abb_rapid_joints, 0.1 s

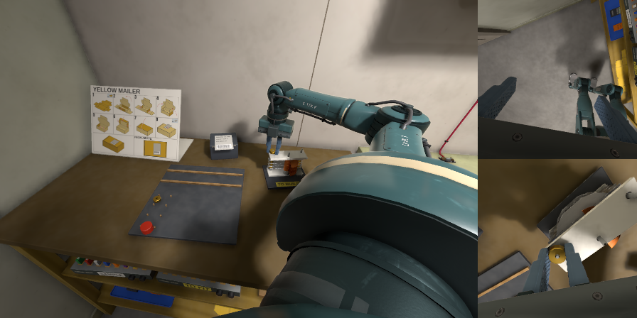R joints 28 86 -26 85 -94 91 69, 377 -574 112, 0 0 -100, -96 -29 0, 22. L joints -14 126 26 89 125 -98 14, 401 423 358, 0 0 -100, 0 -100 0, 110. Torso joints 378. Base. Head -48 37. Camera 86 -62 500, 54 -60 -60, -74 -67 0
T_ROB_R: MoveAbsJ [27.5,86.1,-26.3,84.8,-93.6,91.0,69.5], vmax, fine, tool0;
T_ROB_R: g_MoveTo 21.9;
T_ROB_L: MoveAbsJ [-13.7,125.8,26.0,88.7,124.8,-98.4,13.9], vmax, fine, tool0;
T_ROB_L: g_MoveTo 110.0;
Set_torso [377.9];
Set_base [0.0,0.0,0.0];
Set_head [-48.0,36.9];

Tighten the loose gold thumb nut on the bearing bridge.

T_ROB_R: MoveAbsJ [26.5,85.6,-26.8,84.4,-93.9,89.4,89.3], vmax, fine, tool0;
T_ROB_R: g_MoveTo 13.0;
T_ROB_L: MoveAbsJ [-14.1,126.3,26.2,88.5,125.1,-98.3,14.0], vmax, fine, tool0;
